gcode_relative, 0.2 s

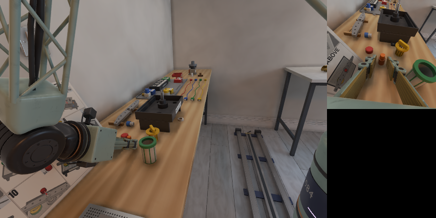R 727 16 829, 0 -82 -58, -100 1 0, 37. Base. Camera 427 439 1162, 30 -87 -39, -95 -30 -7

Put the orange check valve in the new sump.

G91 G1 X-0.6 Y-3.5 Z7.3 A11.6 B-0.4 C0.1 S37.1
